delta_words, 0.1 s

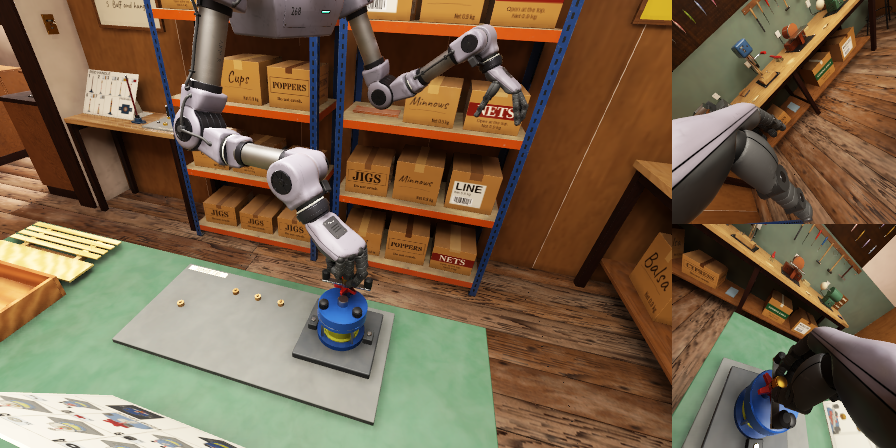R 39 448 499, 7 100 -5, 82 -9 -56, 12, tips 15 33 124, 22 61 125, 5 59 125, -11 40 63, -27 37 57. L 495 259 1015, 0 100 0, -83 0 55, 96, tips 15 12 123, 26 -105 124, 5 -106 125, -16 -106 122, -40 -102 103. Base. Camera 612, 2 55 84, 100 -4 0

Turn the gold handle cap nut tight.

R right 1 cw 23 close 12t502515495i499492497m500492497r500500498l500500499 L right 1 up 1 B500500500
